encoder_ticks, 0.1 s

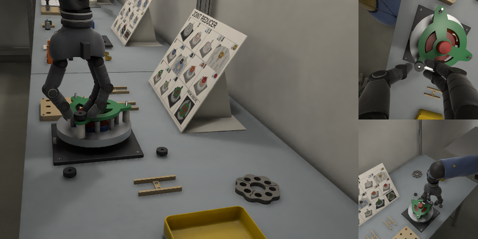R joints 15 130 -4 132 -71 37 132, 428 -534 119, 0 0 -100, 100 -2 0, 27, tips 0 -25 177, 15 24 178, -15 24 178. Torso joints 410. Base. Camera 141 -1259 450, 56 72 -41, 81 -58 8
2217,3526,2002,3549,1239,2465,3555,27,0,-25,177,15,24,178,-15,24,178,410,0,0,2048

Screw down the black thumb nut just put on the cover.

2219,3534,1991,3548,1252,2465,3290,27,0,-25,177,15,24,178,-15,23,178,411,0,0,2048
